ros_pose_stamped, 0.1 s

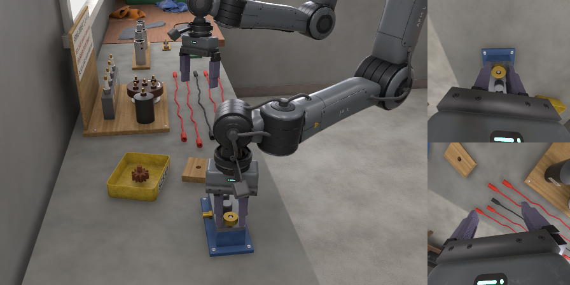R 459 -46 1030, 2 15 -99, 80 -60 -7, 94. L 370 416 926, 1 0 -100, 100 -4 1, 35. Base. Camera 385 1055 1465, 3 -87 -50, -100 -3 0
right_pose: {position: {x: 0.4592, y: -0.0465, z: 1.0298}, orientation: {x: -0.893, y: -0.444, z: -0.044, w: 0.062}}
right_gripper: {position: 0.0940}
left_pose: {position: {x: 0.3695, y: 0.4163, z: 0.9259}, orientation: {x: 0.721, y: 0.693, z: 0.000, w: 0.003}}
left_gripper: {position: 0.0348}
base: {forward: 0.0000, left: 0.0000, turn_left: 0.000}

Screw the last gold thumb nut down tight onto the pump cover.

right_pose: {position: {x: 0.4595, y: -0.0464, z: 1.0296}, orientation: {x: -0.893, y: -0.444, z: -0.044, w: 0.062}}
left_pose: {position: {x: 0.3698, y: 0.4164, z: 0.9261}, orientation: {x: 0.539, y: 0.842, z: -0.002, w: 0.000}}
base: {forward: -0.0001, left: 0.0001, turn_left: 0.000}
